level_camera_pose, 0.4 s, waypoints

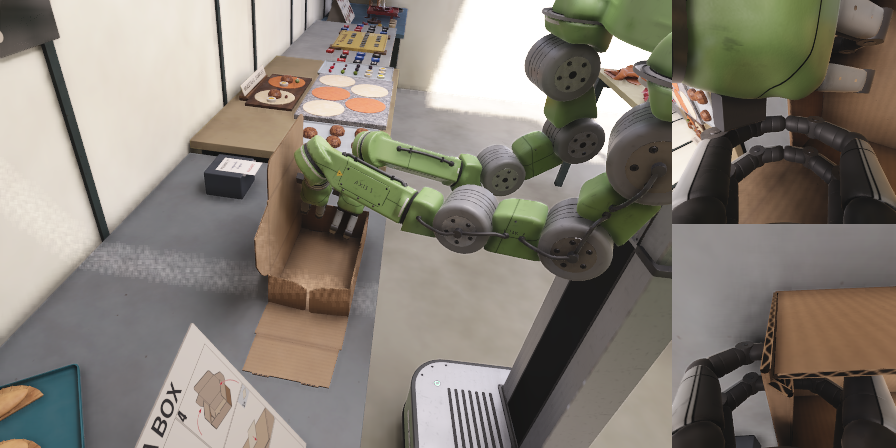R 55 684 924, -23 97 2, -19 -2 -98, 7, tips 18 -12 125, 18 11 126, -18 11 125, -18 -12 124. L -7 601 940, 1 78 63, -24 61 -75, 0, tips 19 7 131, 18 -5 130, -18 -6 131, -18 6 131. Base. Camera 697, 4 58 81, 100 -7 0
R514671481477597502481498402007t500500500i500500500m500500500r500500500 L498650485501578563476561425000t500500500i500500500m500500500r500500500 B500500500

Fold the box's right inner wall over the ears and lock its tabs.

R514672481477597503481498402000t500502500i500489493m500488493r500512495 L498654485t500497499i500503499m500504498r500497498
